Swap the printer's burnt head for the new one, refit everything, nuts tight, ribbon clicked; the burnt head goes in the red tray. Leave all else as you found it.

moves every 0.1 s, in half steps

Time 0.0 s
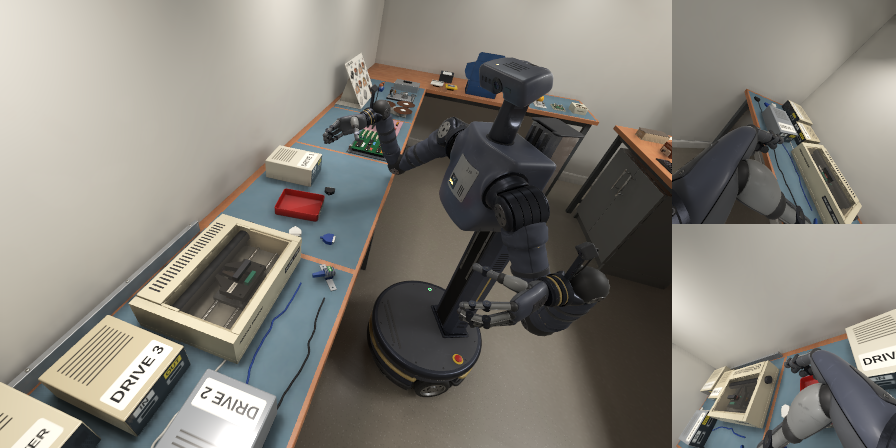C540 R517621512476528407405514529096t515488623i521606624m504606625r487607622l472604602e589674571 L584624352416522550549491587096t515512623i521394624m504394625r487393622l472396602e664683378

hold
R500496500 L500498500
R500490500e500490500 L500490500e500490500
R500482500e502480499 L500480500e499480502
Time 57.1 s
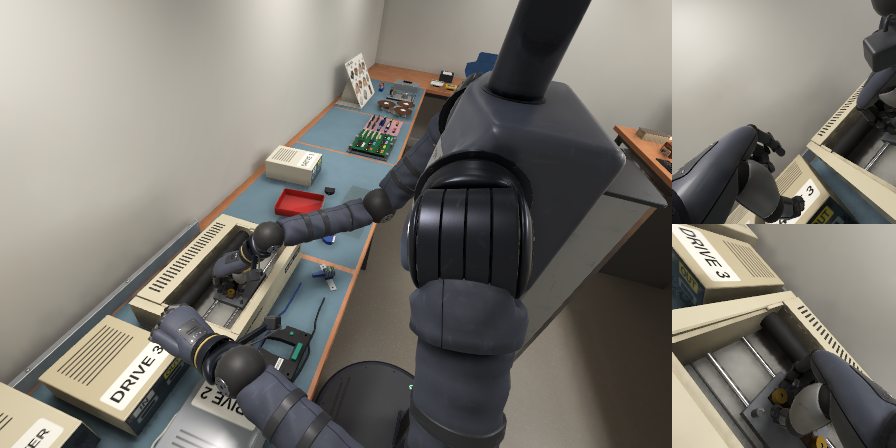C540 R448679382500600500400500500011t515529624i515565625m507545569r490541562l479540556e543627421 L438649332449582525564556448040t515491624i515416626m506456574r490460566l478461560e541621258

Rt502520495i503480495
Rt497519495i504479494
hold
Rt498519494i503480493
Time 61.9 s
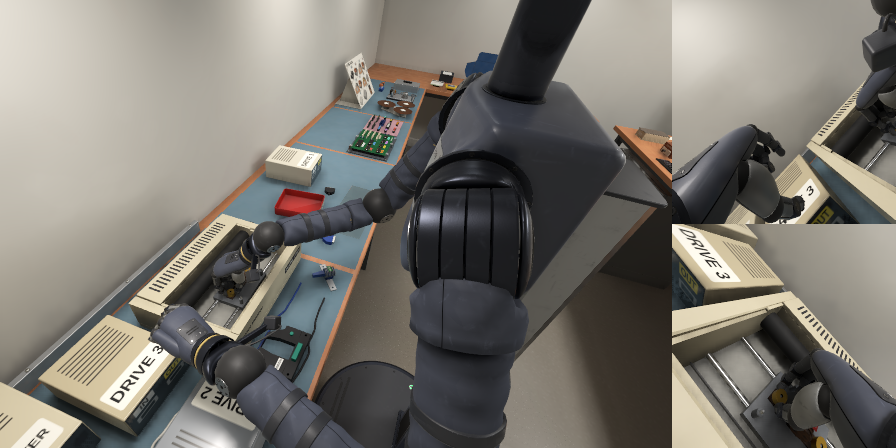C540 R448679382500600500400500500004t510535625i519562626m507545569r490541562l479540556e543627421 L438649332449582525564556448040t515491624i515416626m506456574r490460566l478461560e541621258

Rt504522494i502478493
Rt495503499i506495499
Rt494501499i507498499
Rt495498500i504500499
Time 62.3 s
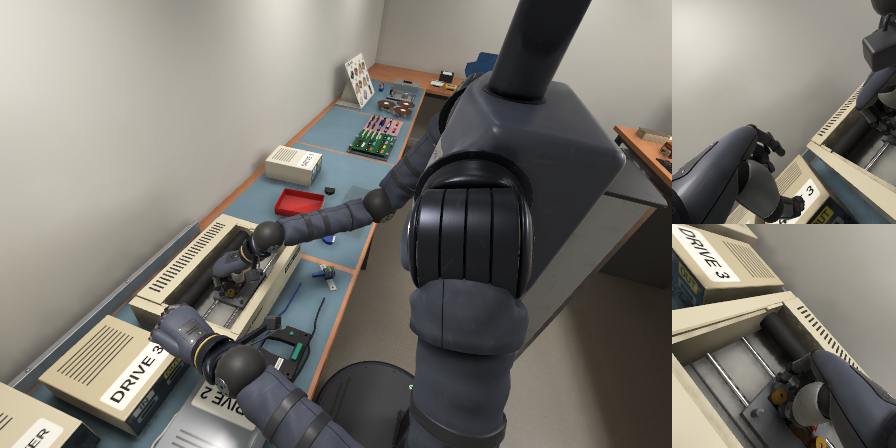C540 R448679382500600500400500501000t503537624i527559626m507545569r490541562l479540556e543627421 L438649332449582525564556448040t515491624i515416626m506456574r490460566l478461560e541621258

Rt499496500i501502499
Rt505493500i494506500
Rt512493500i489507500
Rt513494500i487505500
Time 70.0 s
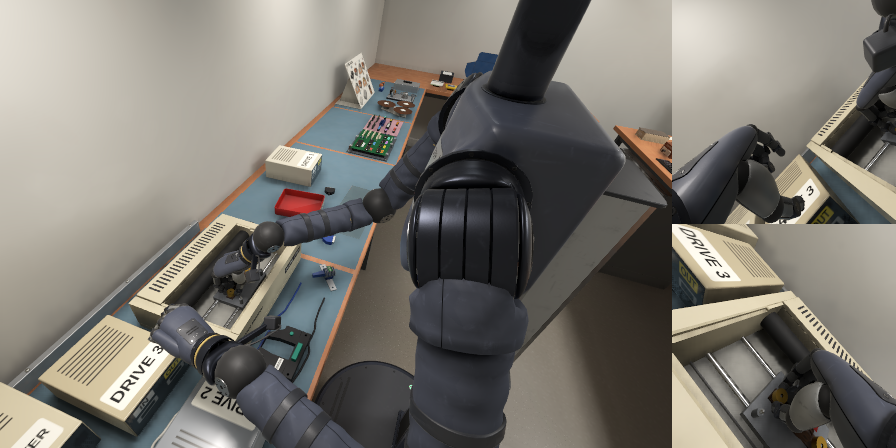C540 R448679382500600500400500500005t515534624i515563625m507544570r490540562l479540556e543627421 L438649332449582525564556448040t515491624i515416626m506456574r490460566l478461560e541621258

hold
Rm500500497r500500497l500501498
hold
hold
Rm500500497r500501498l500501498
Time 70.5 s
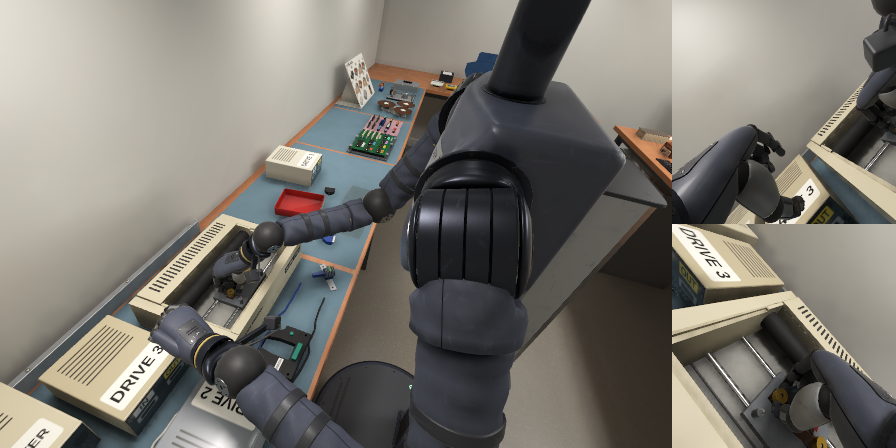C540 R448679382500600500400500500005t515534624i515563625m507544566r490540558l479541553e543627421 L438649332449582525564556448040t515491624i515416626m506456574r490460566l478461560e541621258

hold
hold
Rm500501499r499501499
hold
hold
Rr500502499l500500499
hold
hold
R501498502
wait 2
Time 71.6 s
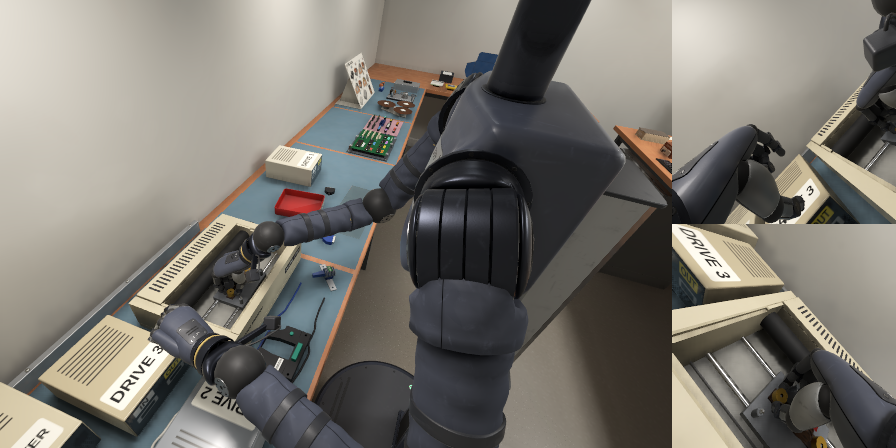C540 R448679382500600500400500500005t515534624i515563625m507545563r490543555l478542551e543627421 L438649332449582525564556448040t515491624i515416626m506456574r490460566l478461560e541621258

Rt501514496i502487496m500500501r500500501l500500501
Rt500499500i500501500m500500502r500499502
Rt500495500i500505500m500500503l500499502
Rr500499502
Rt501497500m500500502r500500502l501499502
Ri499501500m500500502r500500502
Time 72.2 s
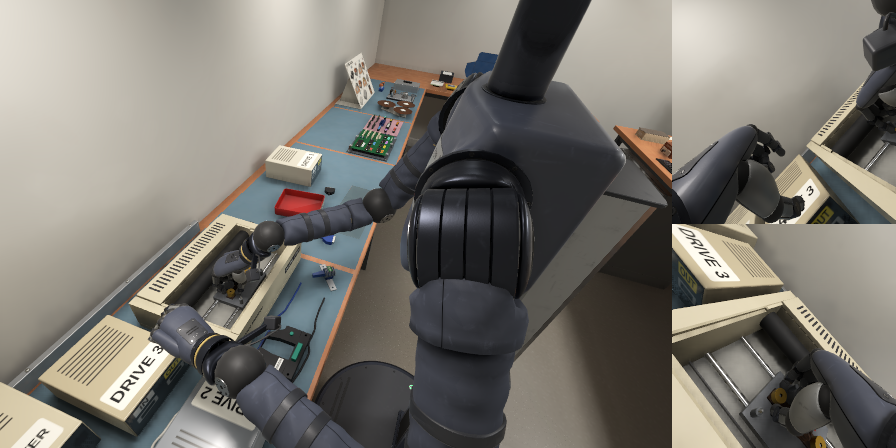C540 R448679382500600500400500500012t515529624i515568625m507545566r490542559l478541553e543627421 L438649332449582525564556448040t515491624i515416626m506456574r490460566l478461560e541621258

Rl501500502
Rt501505499i500495499m500500502r500500501
Rt501514497i502486497r500500501
Rt501521495i503479495
Rt497519494i504480494m500500501
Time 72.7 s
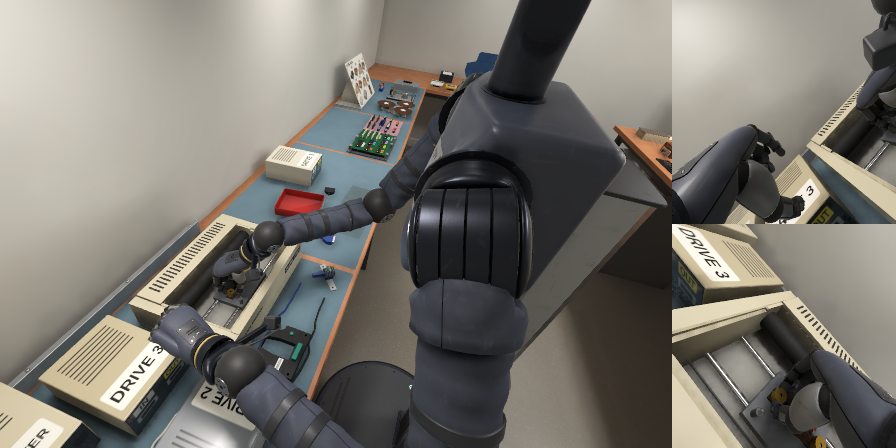C540 R448679382500600500400500500006t516533624i515564625m507545568r490542560l478541555e543627421 L438649332449582525564556448040t515491624i515416626m506456574r490460566l478461560e541621258

Rt497519494r500500501
Ri504480493l500500501
Rt499520494
Rt501521493
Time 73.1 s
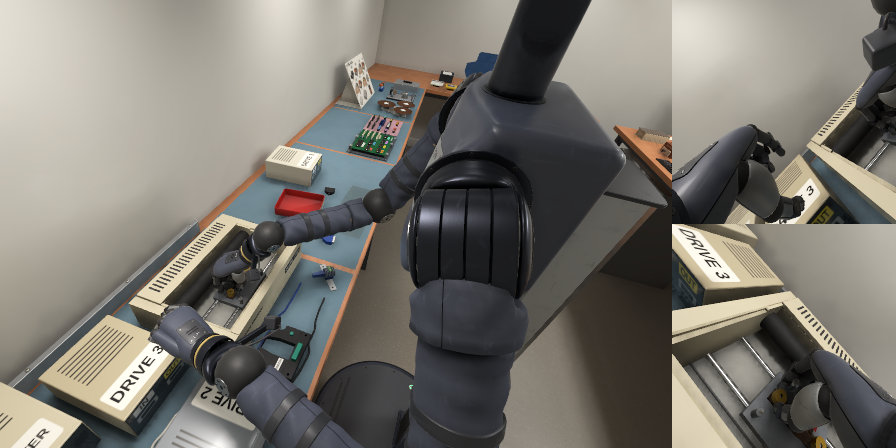C540 R448679382500600500400500500004t511534624i518562625m507545569r490542561l478541555e543627421 L438649332449582525564556448040t515491624i515416626m506456574r490460566l478461560e541621258

Rt502522494i501480493m500500501
Rt503522494
Rt504522495i501479493
hold
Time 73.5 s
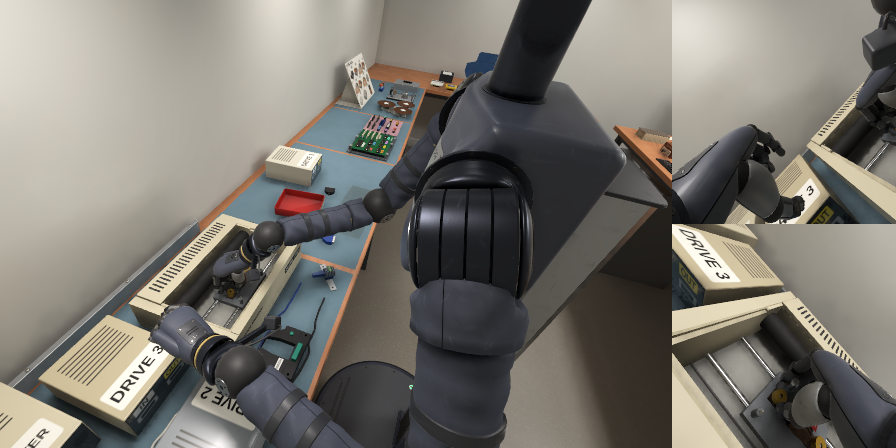C540 R448679382500600500400500500002t507536625i521562626m507545570r490542561l478541556e543627421 L438649332449582525564556448040t515491624i515416626m506456574r490460566l478461560e541621258

Rt496503499i505496499
Rt495500499i505499499
Rt495498500i505500499
Rt498496500i501502499
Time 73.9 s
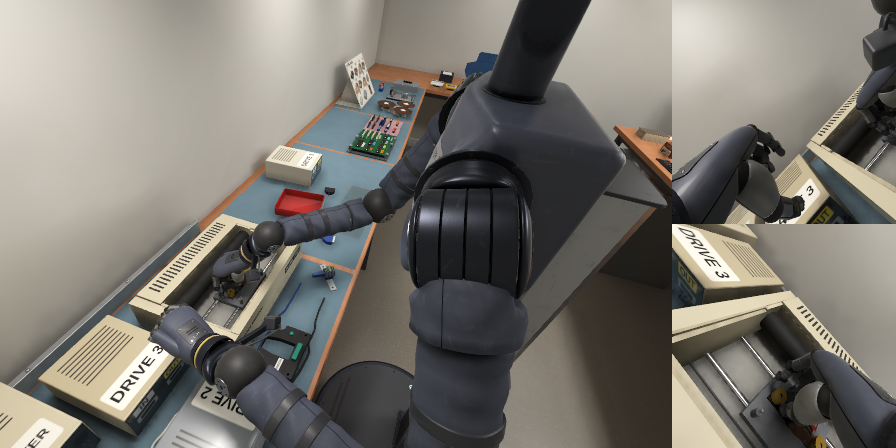C540 R448679382500600500400500501000t501537624i528560625m507545570r490542561l478541556e543627421 L438649332449582525564556448040t515491624i515416626m506456574r490460566l478461560e541621258

Rt505493500i496506500
Rt511493500i489507500
Rt514494500i487505500
Rt510500500i491500500
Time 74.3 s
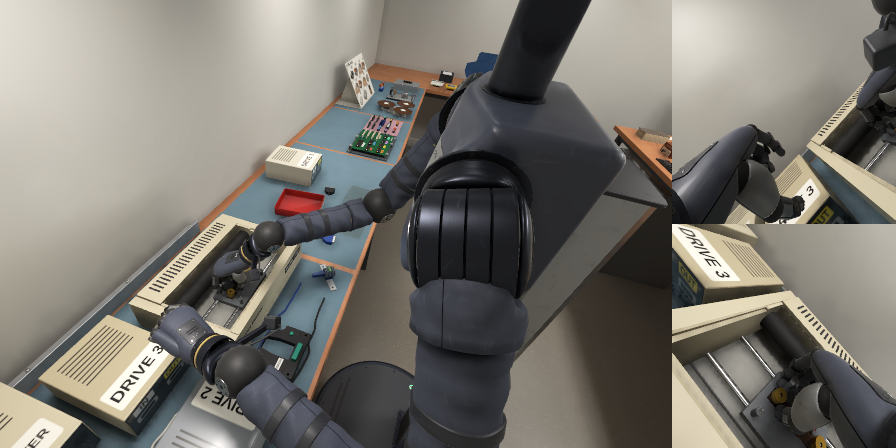C540 R448679382500600500400500500009t508531624i521566625m507545570r490542561l478541556e543627421 L438649332449582525564556448040t515491624i515416626m506456574r490460566l478461560e541621258

Rt505509498i497490499
Rt502518495i502482496
Rt501521494i503479494
Rt497519494
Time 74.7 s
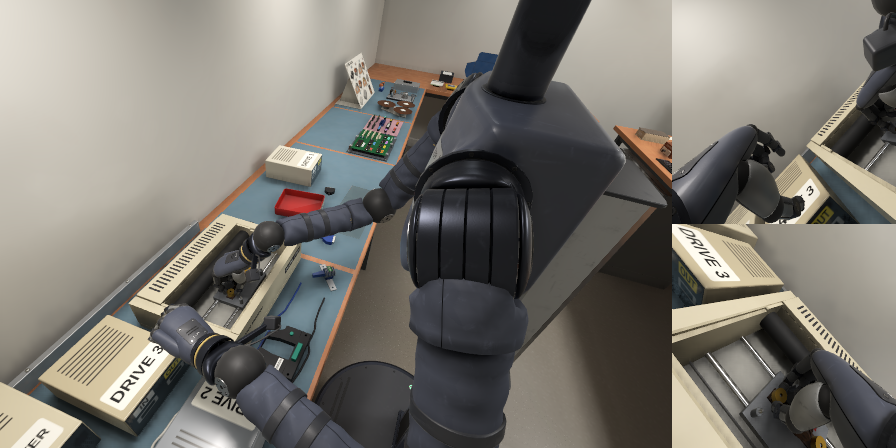C540 R448679382500600500400500500005t515534624i515563625m507545570r490542561l478541556e543627421 L438649332449582525564556448040t515491624i515416626m506456574r490460566l478461560e541621258

Ri504480493
Rt498520494
hold
Rt501521493i503480492
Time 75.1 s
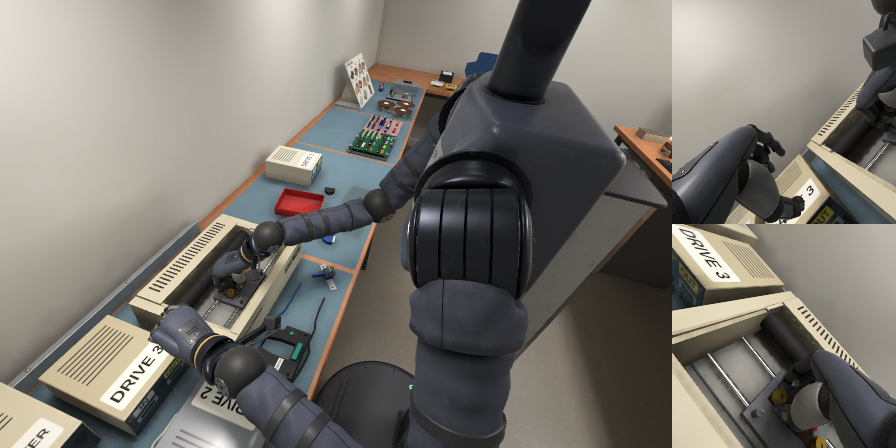C540 R448679382500600500400500500004t511534624i517562626m507545570r490542561l478541556e543627421 L438649332449582525564556448040t515491624i515416626m506456574r490460566l478461560e541621258

Rt503522494
Ri502479492
Rt505522495i500479493
hold
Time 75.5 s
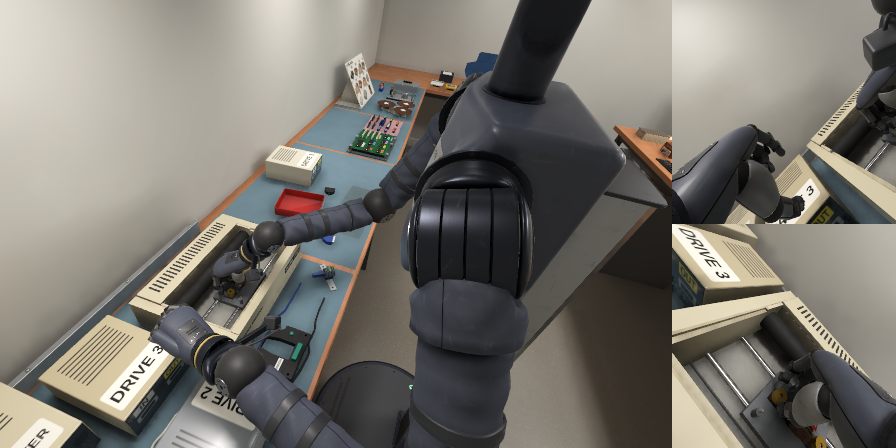C540 R448679382500600500400500501000t506538624i524560626m507545570r490542561l478541556e543627421 L438649332449582525564556448040t515491624i515416626m506456574r490460566l478461560e541621258

Rt496501500i503498500
Rt495498500i504501499
Rt497496500i503502499
Rt502494500i498505500
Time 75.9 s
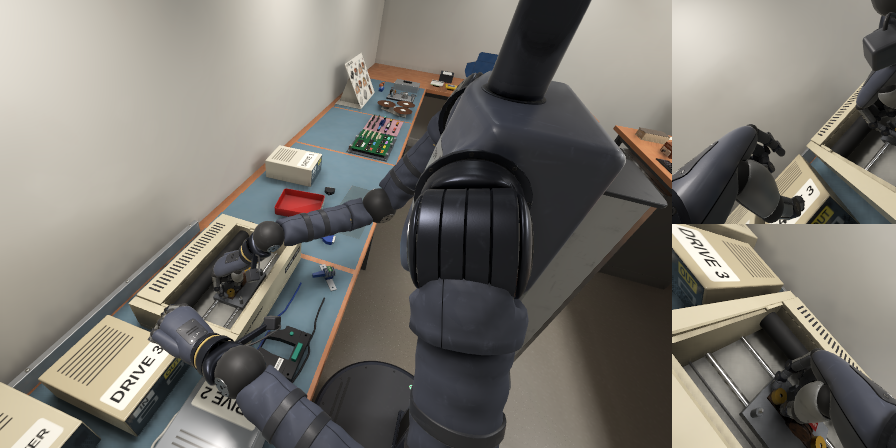C540 R448679382500600500400500501000t501537624i529560625m507545570r490542561l478541556e543627421 L438649332449582525564556448040t515491624i515416626m506456574r490460566l478461560e541621258

Rt509492500i492507500
Rt513493500i487506500
Rt512497500i489502500
Rt507505498i494495499
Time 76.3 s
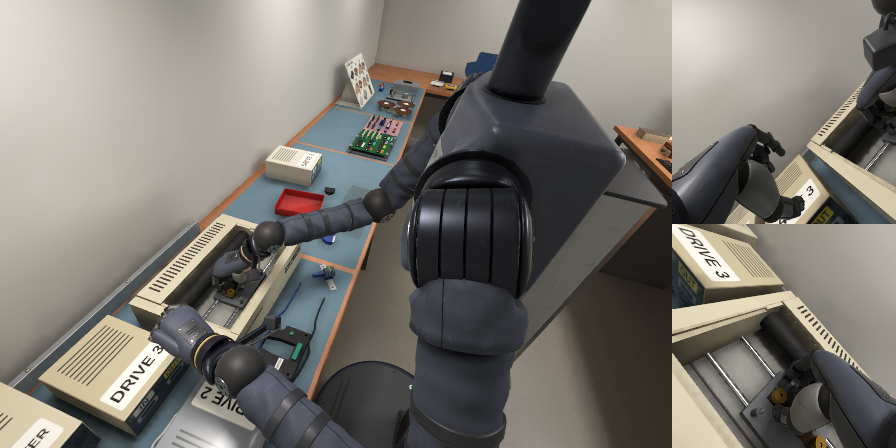C540 R448679382500600500400500500011t513530624i517567625m507545570r490542561l478541556e543627421 L438649332449582525564556448040t515491624i515416626m506456574r490460566l478461560e541621258

Rt503515496i500485497
Rt502521494i503479494
Rt497519495i503480494
Rt497519494
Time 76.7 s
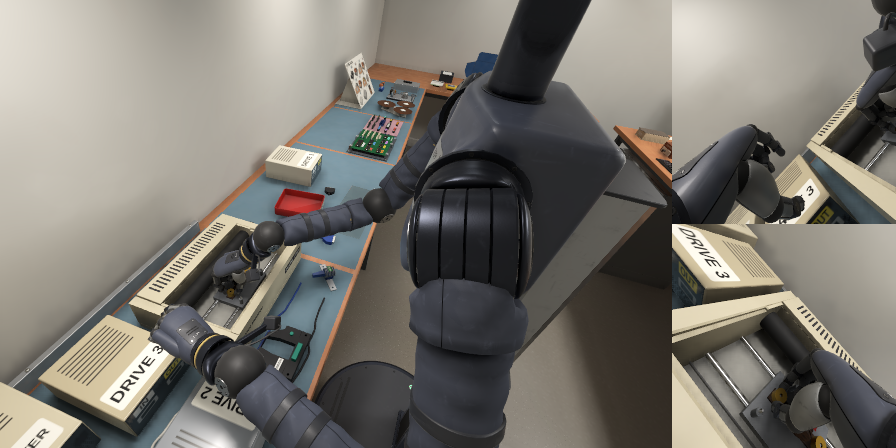C540 R448679382500600500400500500005t515534624i515563625m507545570r490542561l478541556e543627421 L438649332449582525564556448040t515491624i515416626m506456574r490460566l478461560e541621258

Ri504480493
Rt499520493
Rt500521493
Rt501522494i503479493
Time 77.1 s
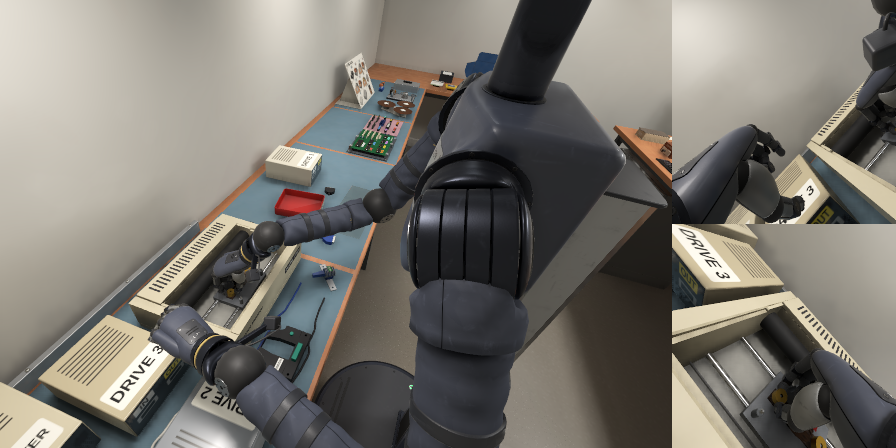C540 R448679382500600500400500500004t511535624i518563626m507545570r490542561l478541556e543627421 L438649332449582525564556448040t515491624i515416626m506456574r490460566l478461560e541621258

Ri503479493
Rt503522495
Rt505522495i499479493
Rt497502500i503497499
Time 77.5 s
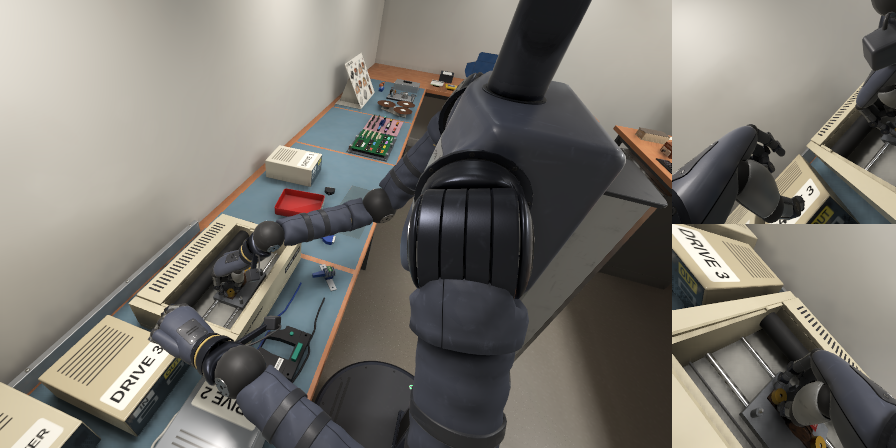C540 R448679382500600500400500501000t505538625i524560626m507545570r490542561l478541556e543627421 L438649332449582525564556448040t515491624i515416626m506456574r490460566l478461560e541621258

Rt495499500i505499499
Rt495498500i505500499
Rt499496500i500503500
Rt506493500i494506500
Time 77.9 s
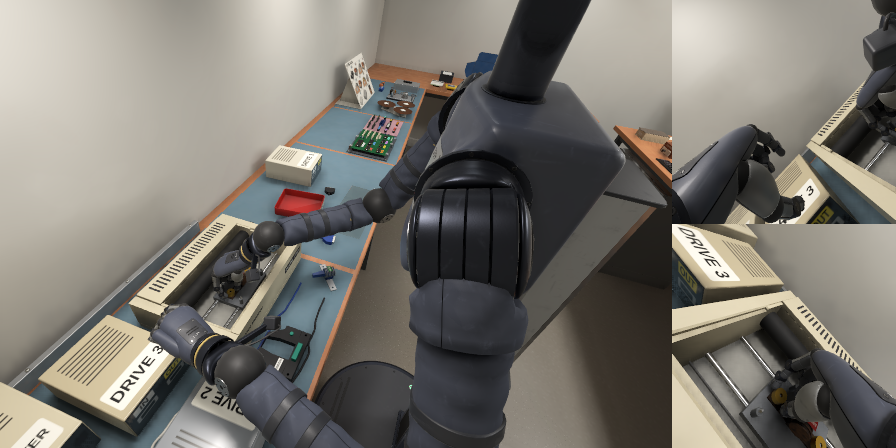C540 R448679382500600500400500500001t500536625i528561625m507545570r490542561l478541556e543627421 L438649332449582525564556448040t515491624i515416626m506456574r490460566l478461560e541621258

Rt513493500i489507500
Rt514494500i488505500
Rt510501499i493498499
Rt504511497i498488498
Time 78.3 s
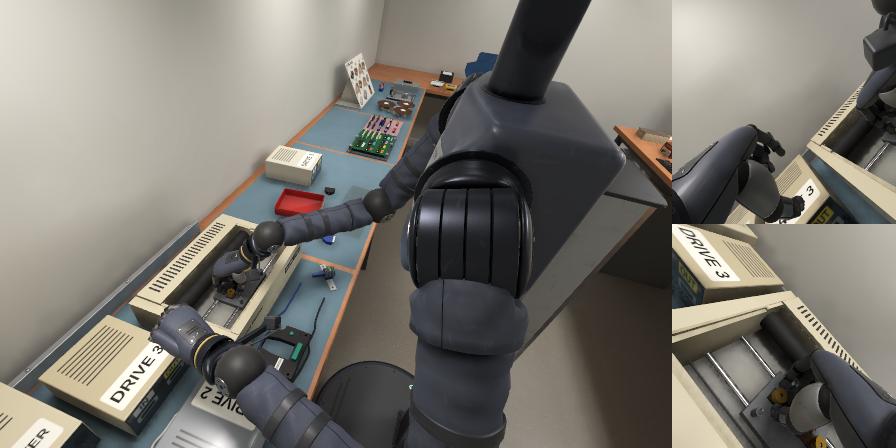C540 R448679382500600500400500500011t515530625i516567625m507545570r490542561l478541556e543627421 L438649332449582525564556448040t515491624i515416626m506456574r490460566l478461560e541621258

Rt501520494i502480495
Rt497519494i503480494
Ri503480493
Rt498519494i504480493
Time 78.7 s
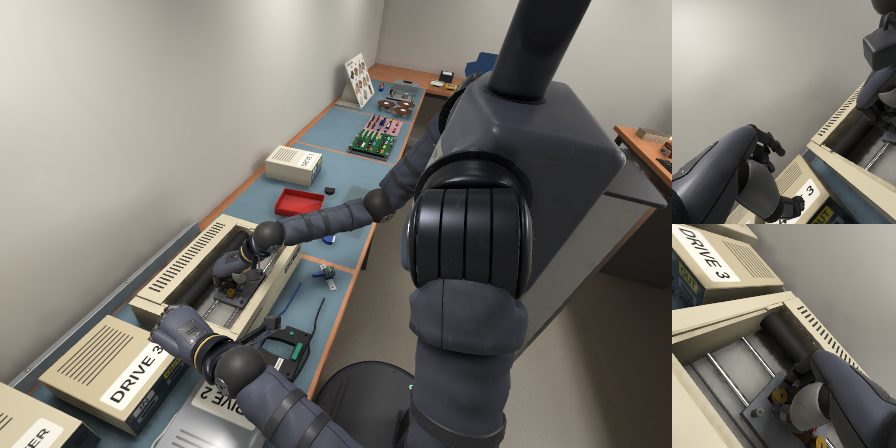C540 R448679382500600500400500500005t514534624i515563625m507545570r490542561l478541556e543627421 L438649332449582525564556448040t515491624i515416626m506456574r490460566l478461560e541621258

Rt499520494
Rt499521494
Rt501522494i503480493
Rt502522494
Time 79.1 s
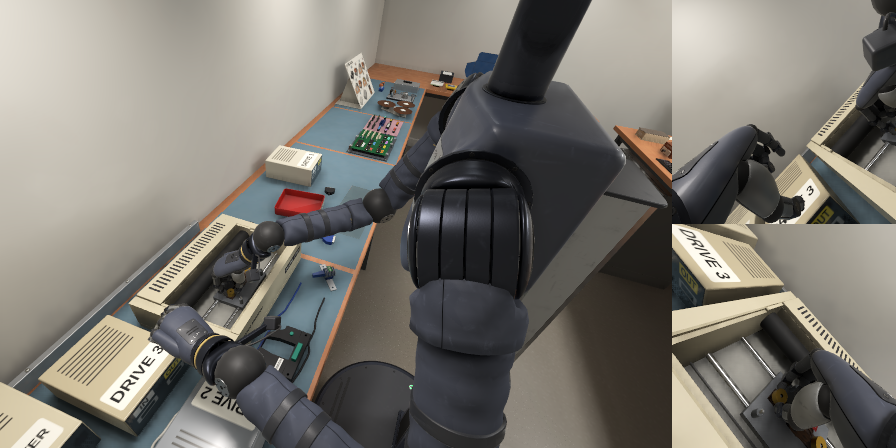C540 R448679382500600500400500500004t510535625i519562626m507545570r490542561l478541556e543627421 L438649332449582525564556448040t515491624i515416626m506456574r490460566l478461560e541621258

Rt504522494i502479493
Rt505522495
Rt496503500i503497500
Rt496500500i503499500
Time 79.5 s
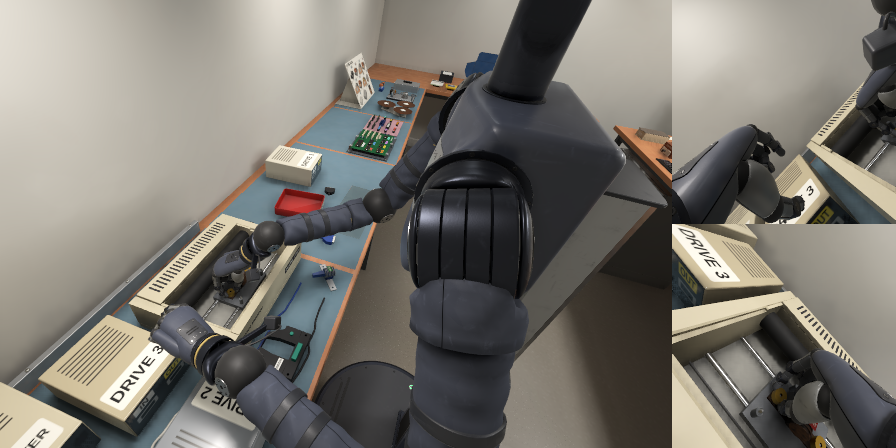C540 R448679382500600500400500501000t505539625i526559626m507545570r490542561l478541556e543627421 L438649332449582525564556448040t515491624i515416626m506456574r490460566l478461560e541621258

Rt495498499i504501499
Rt498497500i502502499
Rt503494500i496505500
Rt510492500i490507500
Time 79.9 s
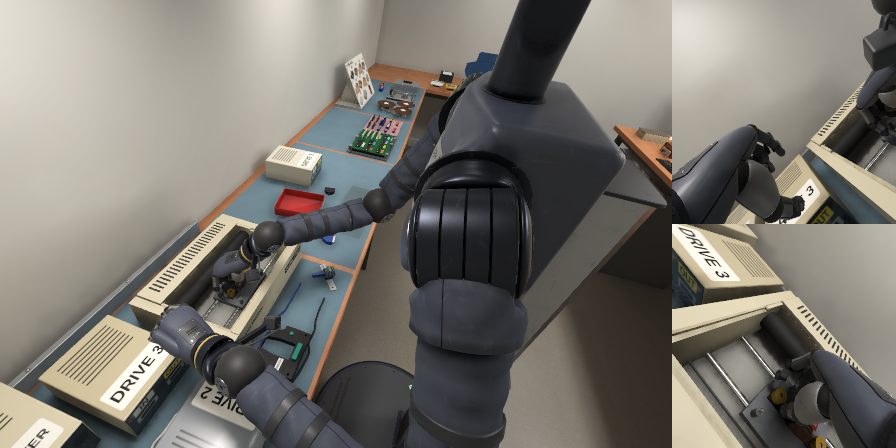C540 R448679382500600500400500500003t501535624i528562625m507545570r490542561l478541556e543627421 L438649332449582525564556448040t515491624i515416626m506456574r490460566l478461560e541621258

Rt514493500i487506500
Rt511498499i490502499
Rt506507498i496493498
Rt503517496i501483496
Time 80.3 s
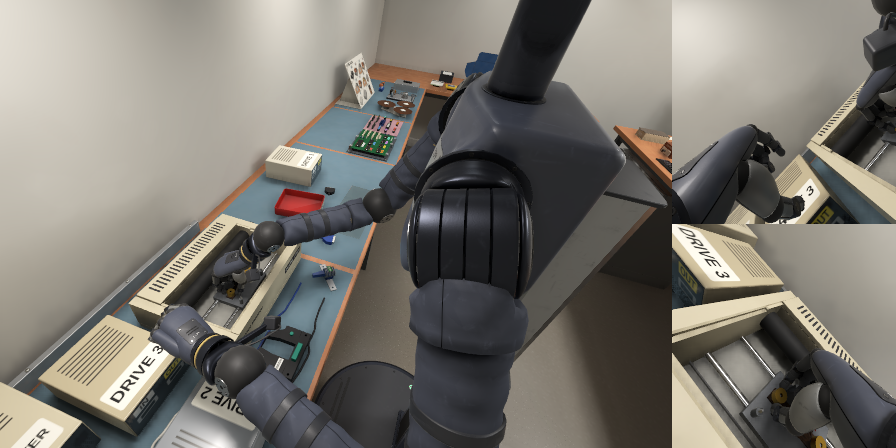C540 R448679382500600500400500500008t515532624i515565625m507545570r490542561l478541556e543627421 L438649332449582525564556448040t515491624i515416626m506456574r490460566l478461560e541621258

Rt502521495i503479495
Rt497519494i503480494
hold
Rt498519493i504480493
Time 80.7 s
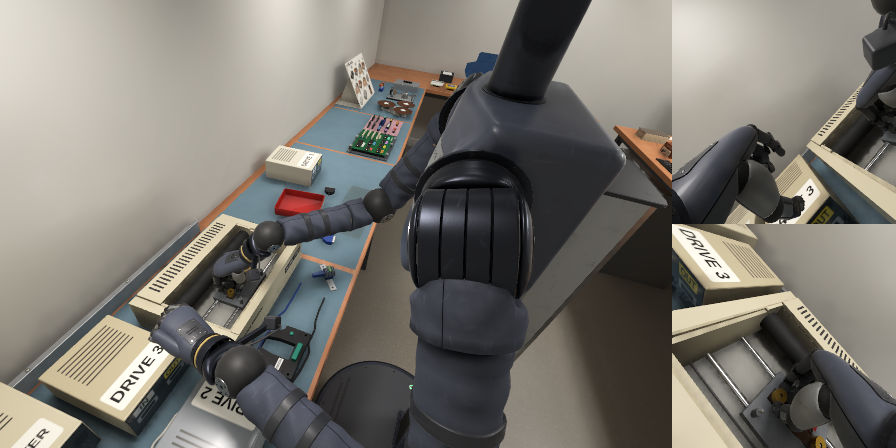C540 R448679382500600500400500500005t513534624i515563625m507545570r490542561l478541556e543627421 L438649332449582525564556448040t515491624i515416626m506456574r490460566l478461560e541621258

Rt499520493
Rt501521494
Rt502522494i502479492
Ri502479493
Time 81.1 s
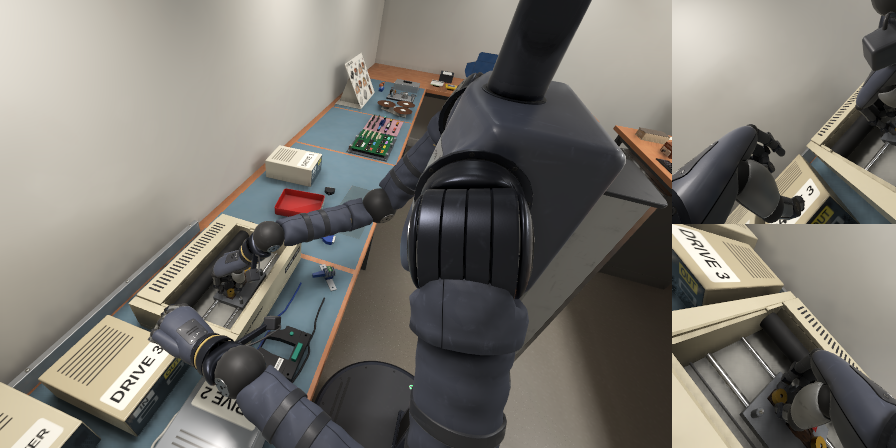C540 R448679382500600500400500500003t509535625i519562626m507545570r490542561l478541556e543627421 L438649332449582525564556448040t515491624i515416626m506456574r490460566l478461560e541621258

Rt504522495
hold
Rt496502500i503498499
Rt495499499i505500499
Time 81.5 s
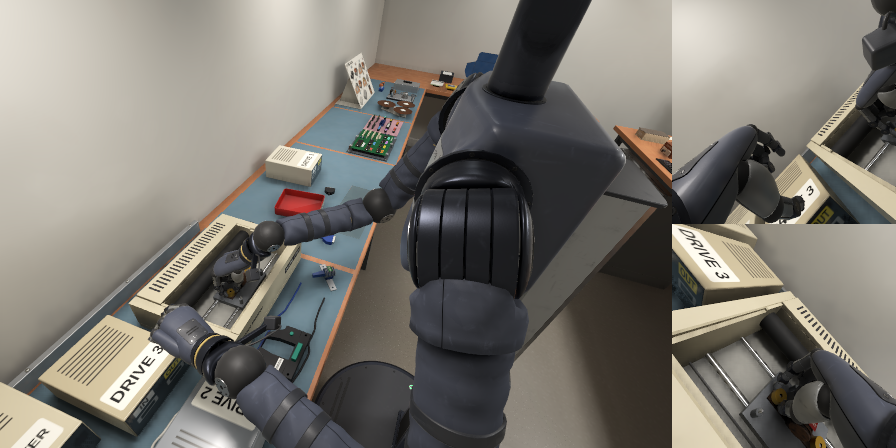C540 R448679382500600500400500501000t505538625i525560626m507545570r490542561l478541556e543627421 L438649332449582525564556448040t515491624i515416626m506456574r490460566l478461560e541621258

Rt495498499i504501499
Rt500495500i499504500
Rt507492500i492507500
Rt513492500i487506500
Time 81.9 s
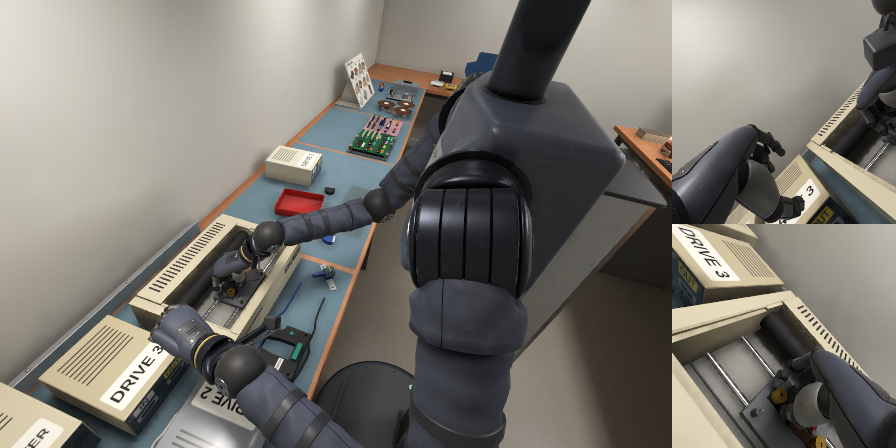C540 R448679382500600500400500500005t503534624i526564625m507545570r490542561l478541556e543627421 L438649332449582525564556448040t515491624i515416626m506456574r490460566l478461560e541621258

Rt514495500i489504500
Rt508503499i494496499
Rt504513497i500487497
Rt502521495i503480495
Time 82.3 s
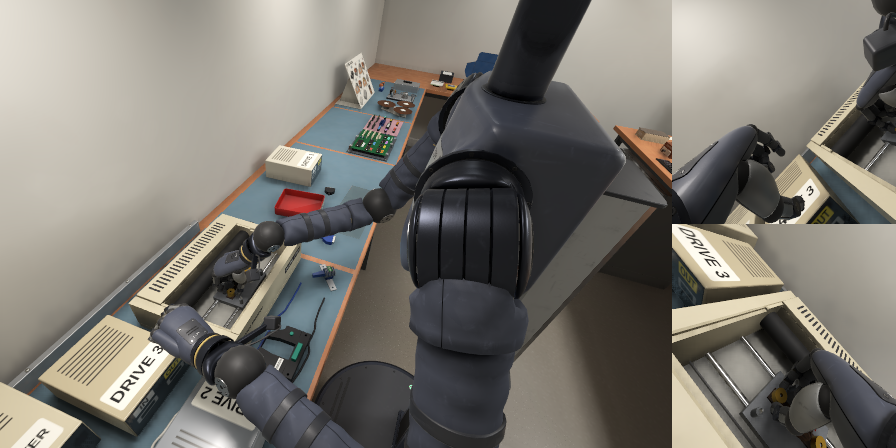C540 R448679382500600500400500500007t516533624i515564625m507545570r490542561l478541556e543627421 L438649332449582525564556448040t515491624i515416626m506456574r490460566l478461560e541621258

Rt497519494i503480494
hold
Rt498519494i503480493
Rt499520494i504480493
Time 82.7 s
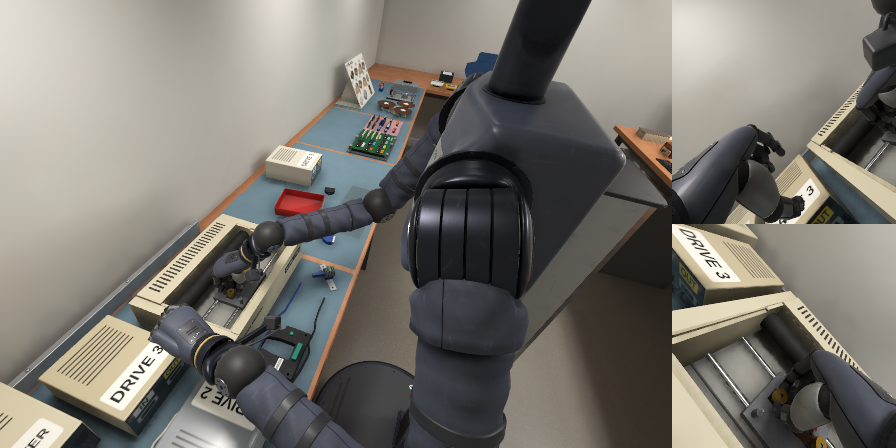C540 R448679382500600500400500500005t513534624i515563625m507545570r490542561l478541556e543627421 L438649332449582525564556448040t515491624i515416626m506456574r490460566l478461560e541621258

Rt500521494
Rt501522494i504480493
hold
Rt504522494i502479493
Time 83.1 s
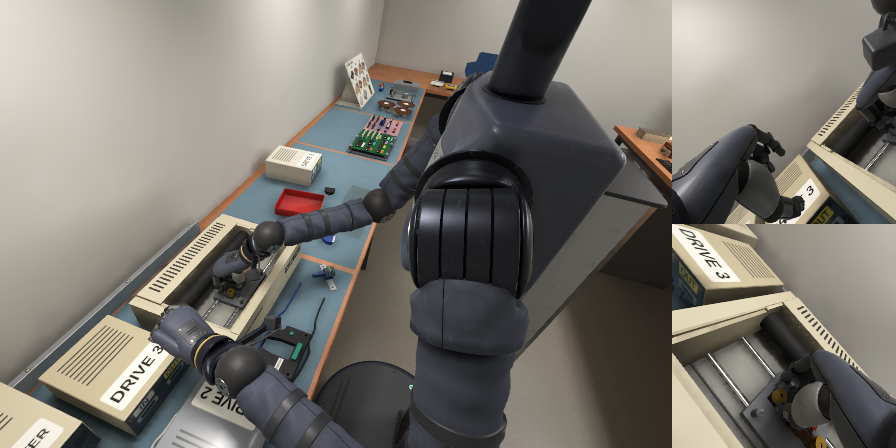C540 R448679382500600500400500500003t509536625i521562626m507545570r490542561l478541556e543627421 L438649332449582525564556448040t515491624i515416626m506456574r490460566l478461560e541621258

Rt506521495i498479493
Rt497502500i502497500
Rt495499500i502500500
Rt495498500i504501499
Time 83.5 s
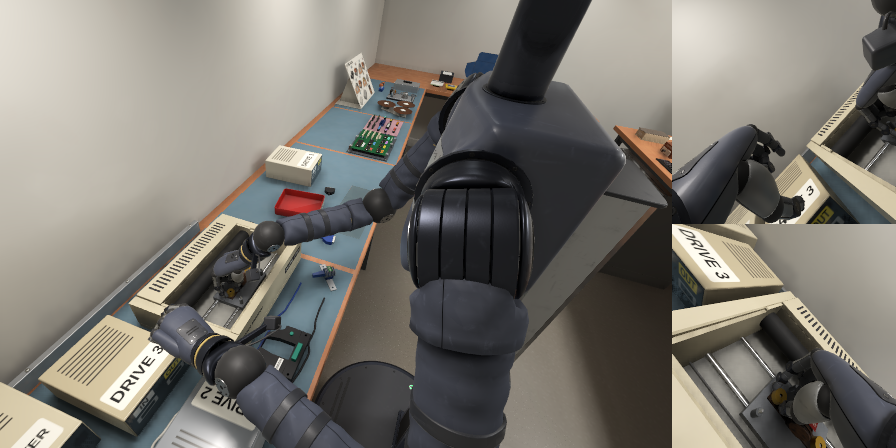C540 R448679382500600500400500501000t503538624i527560626m507545570r490542561l478541556e543627421 L438649332449582525564556448040t515491624i515416626m506456574r490460566l478461560e541621258

Rt499496500i501503499
Rt505493500i495506500
Rt512492500i489507500
Rt514494500i487505500
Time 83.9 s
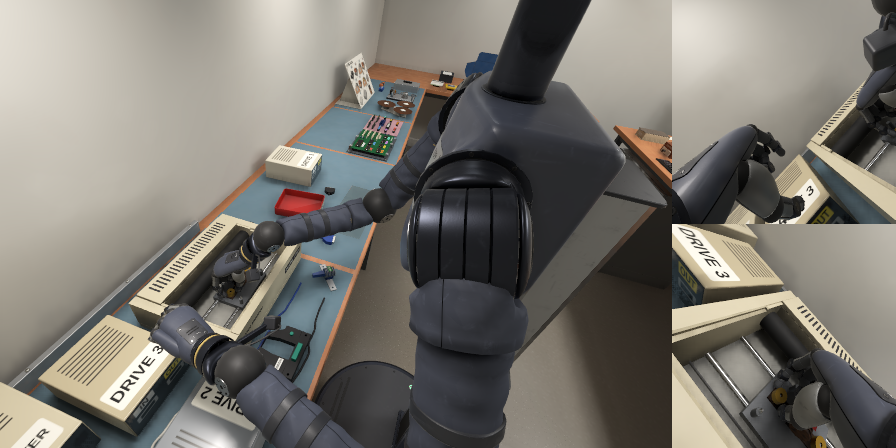C540 R448679382500600500400500500008t506532624i523565626m507545570r490542561l478541556e543627421 L438649332449582525564556448040t515491624i515416626m506456574r490460566l478461560e541621258

Rt510500499i491500499
Rt505509498i497491498
Rt502518495i502482496
Rt501520494i503479494
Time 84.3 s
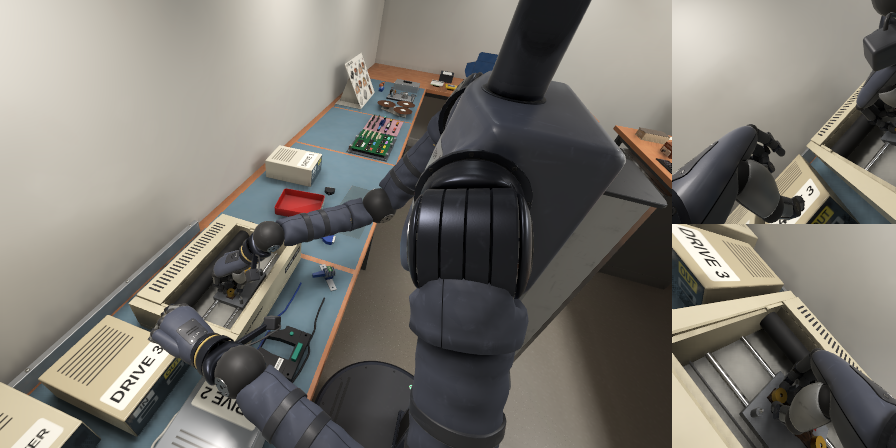C540 R448679382500600500400500500006t515533624i515564625m507545570r490542561l478541556e543627421 L438649332449582525564556448040t515491624i515416626m506456574r490460566l478461560e541621258

Rt497519494
Ri504480493
Rt498520494
Ri504480493
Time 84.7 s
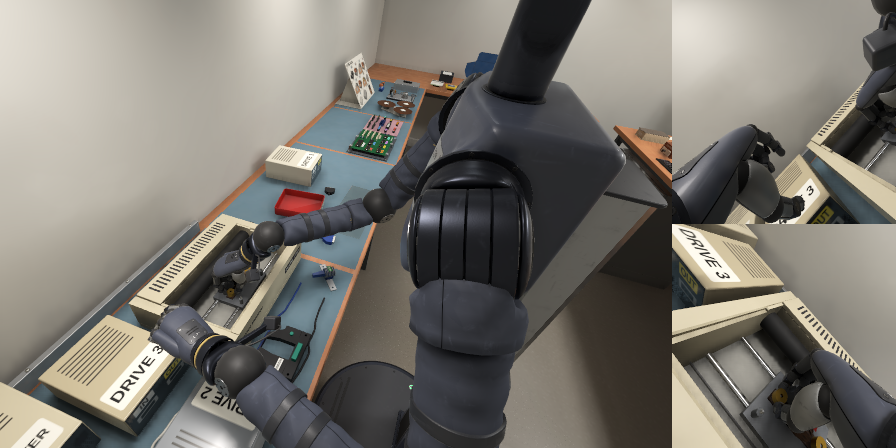C540 R448679382500600500400500500005t512534624i517563625m507545570r490542561l478541556e543627421 L438649332449582525564556448040t515491624i515416626m506456574r490460566l478461560e541621258

Rt501521494i503480493
Rt502522494
Rt503522494i502479493
Rt505522495
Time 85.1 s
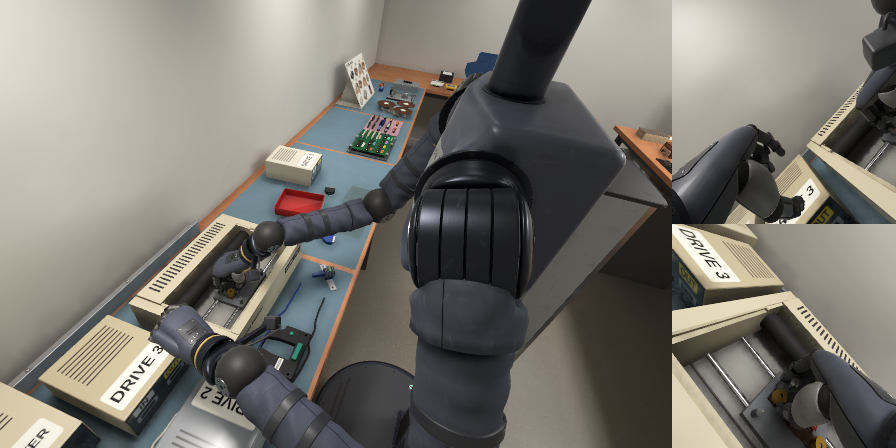C540 R448679382500600500400500500002t508536624i521562626m507545570r490542561l478541556e543627421 L438649332449582525564556448040t515491624i515416626m506456574r490460566l478461560e541621258

Ri499479493
Rt496501500i503498500
Rt495498500i505501500
Rt496497500i503502499
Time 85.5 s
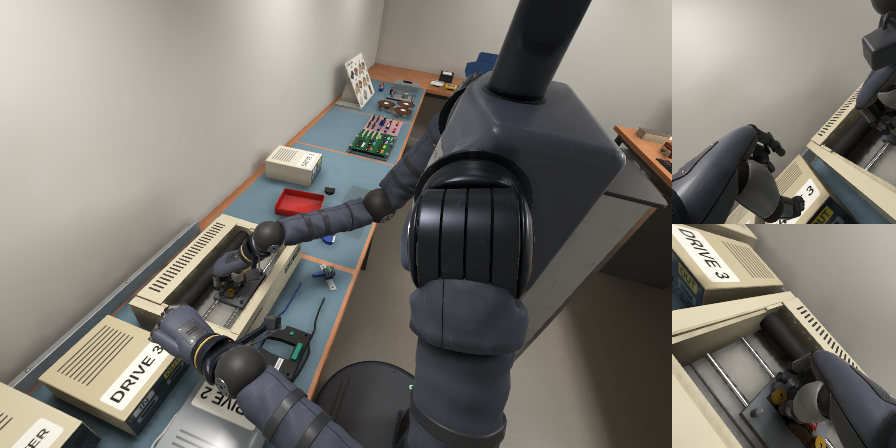C540 R448679382500600500400500501000t502538625i527560626m507545570r490542561l478541556e543627421 L438649332449582525564556448040t515491624i515416626m506456574r490460566l478461560e541621258

Rt501494500i498505499
Rt509493500i492507500
Rt513493500i487506500
Rt512497499i489502500
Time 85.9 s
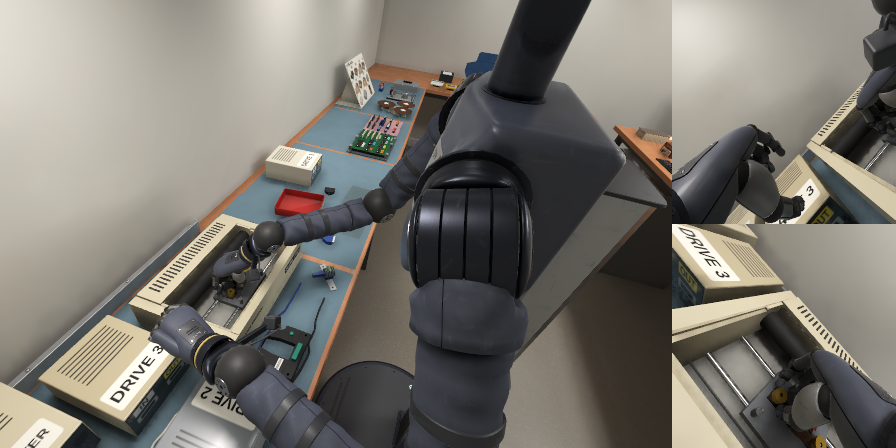C540 R448679382500600500400500500009t509531625i521567626m507545570r490542561l478541556e543627421 L438649332449582525564556448040t515491624i515416626m506456574r490460566l478461560e541621258

Rt507505499i494494499
Rt503515496i500485496
Rt502520494i503479494
Rt498519494i504480494
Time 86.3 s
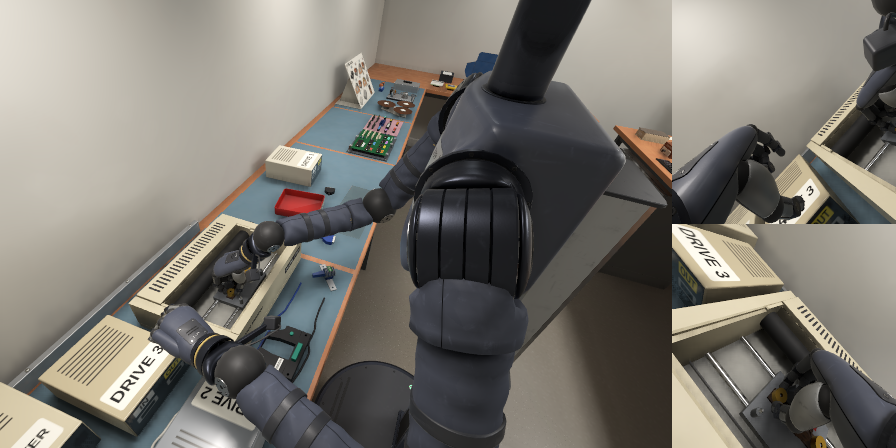C540 R448679382500600500400500500005t515534624i515563625m507545570r490542561l478541556e543627421 L438649332449582525564556448040t515491624i515416626m506456574r490460566l478461560e541621258

hold
Rt498519494i504480493
Rt500520494
Rt501521493i502480492
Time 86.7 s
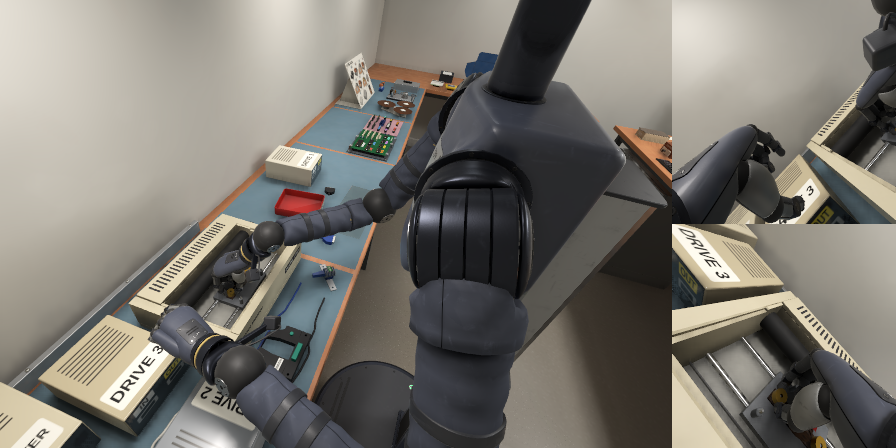C540 R448679382500600500400500500004t511534624i518562626m507545570r490542561l478541556e543627421 L438649332449582525564556448040t515491624i515416626m506456574r490460566l478461560e541621258

Rt502522494i502479492
Rt503522494
Rt504522495i500479493
hold
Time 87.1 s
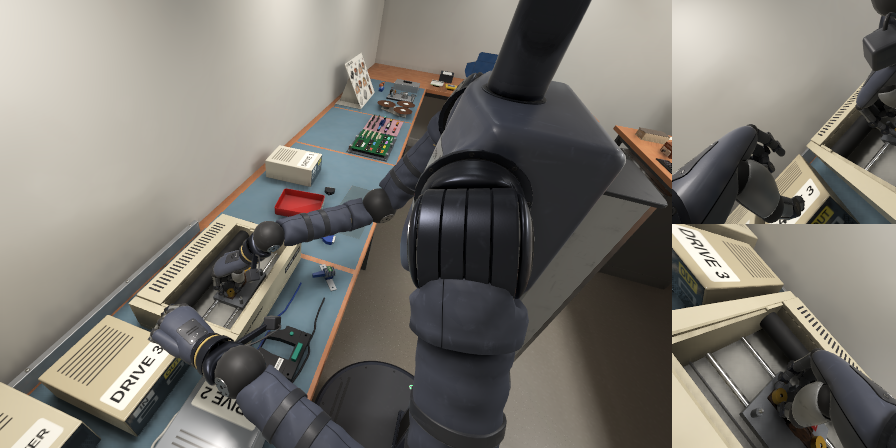C540 R448679382500600500400500500000t506538624i524560626m507545570r490542561l478541556e543627421 L438649332449582525564556448040t515491624i515416626m506456574r490460566l478461560e541621258

Rt497501500i502498500
Rt496498500i504500499
Rt496497500i504501499
Rt500495500i500503499
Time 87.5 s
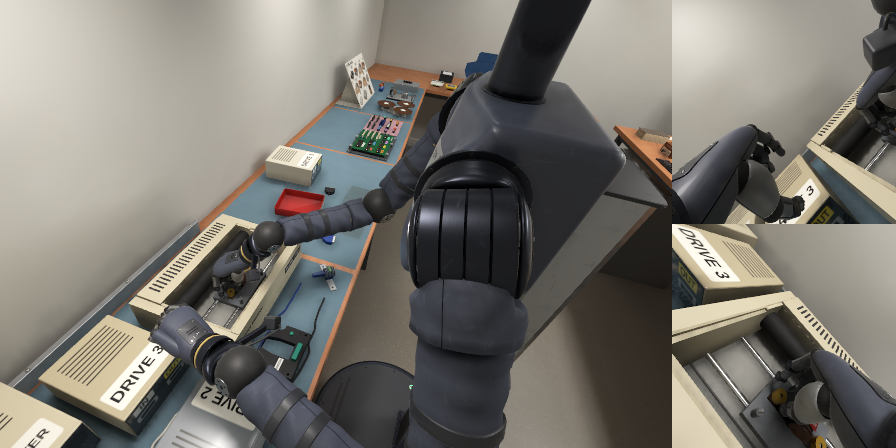C540 R448679382500600500400500501000t501537624i528560625m507545570r490542561l478541556e543627421 L438649332449582525564556448040t515491624i515416626m506456574r490460566l478461560e541621258

Rt506493500i494506500
Rt512493500i488507500
Rt514495500i488505500
Rt510501500i493498500
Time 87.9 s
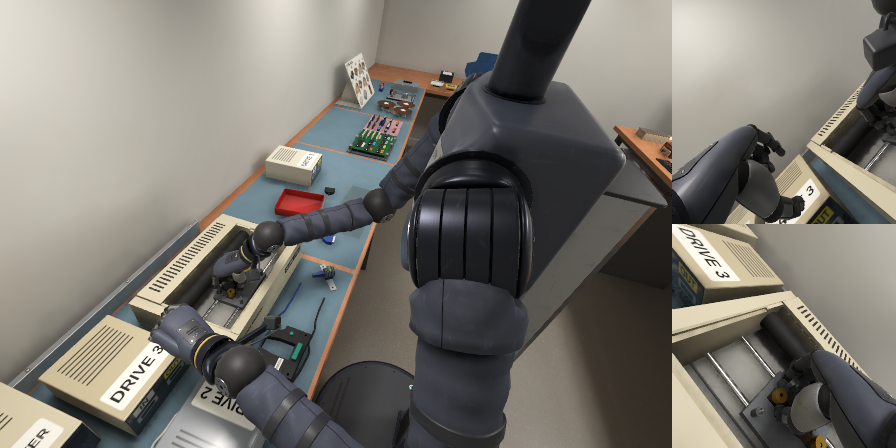C540 R448679382500600500400500500011t512530624i518567625m507545570r490542561l478541556e543627421 L438649332449582525564556448040t515491624i515416626m506456574r490460566l478461560e541621258

Rt505511497i499489498
Rt501519495i502480496
Rt497520494i503479494
hold
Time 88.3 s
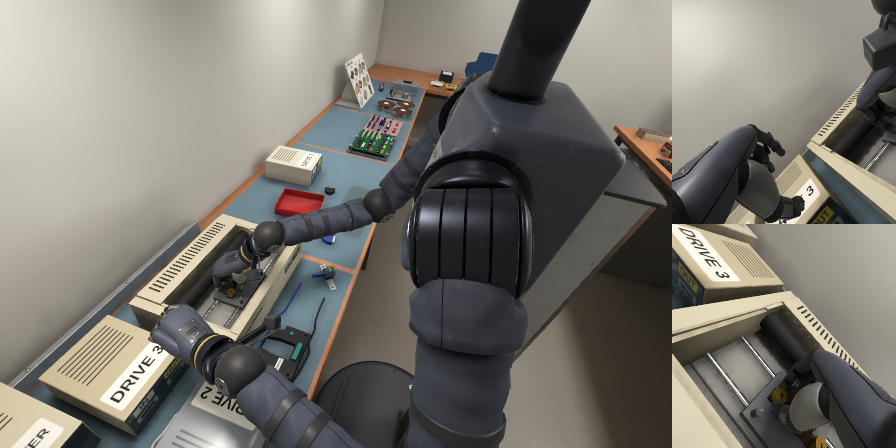C540 R448679382500600500400500500005t515534624i516563626m507545570r490542561l478541556e543627421 L438649332449582525564556448040t515491624i515416626m506456574r490460566l478461560e541621258

Rt498519494i503480493
Rt499520493i503480492
Rt500521493i504480492
Rt500522493
